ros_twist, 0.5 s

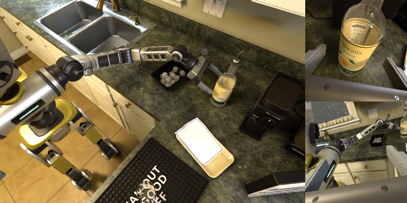R 307 -124 383, -23 97 -13, 97 22 -7, 110. L 533 621 125, 88 15 -45, 17 -98 1, 110. Camera 688 65 770, -40 39 -83, 76 65 -6

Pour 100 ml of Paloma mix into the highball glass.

right_twist: {linear: {x: 0.000, y: 0.000, z: 0.000}, angular: {x: 0.00, y: 0.00, z: 0.00}}
right_gripper: {position: 0.110}
left_twist: {linear: {x: 0.095, y: 0.019, z: -0.019}, angular: {x: 0.00, y: 0.01, z: 0.00}}
left_gripper: {position: 0.110}
